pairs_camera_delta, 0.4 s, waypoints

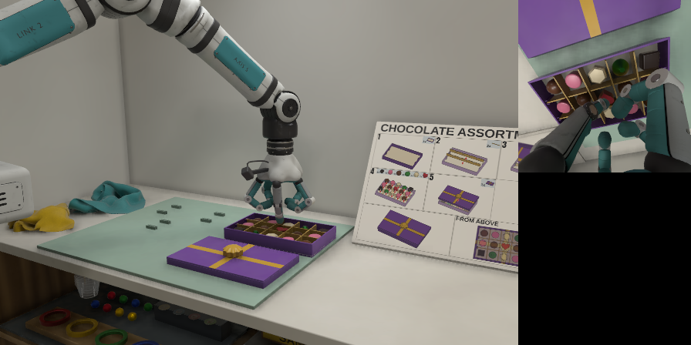R 48 102 1119, 1 98 21, 20 -21 96, 20, tips 0 -1 147, 26 -8 108, 16 22 108, -16 22 108, -26 -8 109. Base. Camera 401, -1 -98 -21

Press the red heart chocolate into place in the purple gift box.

position x=+4 y=+0 z=+8 rotation rx=-0.2 ry=+0.1 rz=-0.2 grip=-1 thumb thumb_x=+0 thumb_y=+0 thumb_z=+0 index index_x=+0 index_y=+0 index_z=+0 middle middle_x=+0 middle_y=-1 middle_z=+0 ring ring_x=+0 ring_y=+0 ring_z=+1 little little_x=+0 little_y=+0 little_z=+1 | base forward=+0 left=+0 turn_left=+0.0
